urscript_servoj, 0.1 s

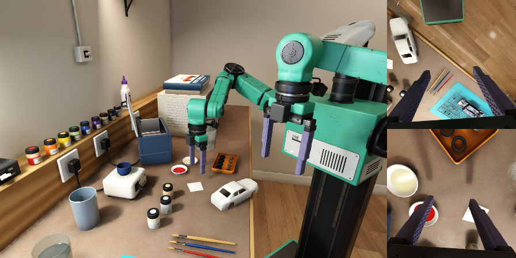R joints -9 114 7 132 106 -72 45, 376 -302 43, 0 0 -100, 5 100 0, 67. L joints 131 32 -91 105 129 -100 76, 385 57 239, 0 0 -100, 0 100 0, 80. Torso joints 630. Camera 790 329 483, -50 -79 -36, -85 53 0
servoj([-0.1623, 1.9891, 0.1240, 2.2959, 1.8535, -1.2600, 0.7940]) # right
rq_move(41) # right
servoj([2.2867, 0.5646, -1.5890, 1.8384, 2.2576, -1.7505, 1.3349]) # left
rq_move(0) # left
set_torso([0.630])

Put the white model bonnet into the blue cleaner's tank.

servoj([-0.2074, 1.9882, 0.1766, 2.2876, 1.8559, -1.2683, 0.6494]) # right
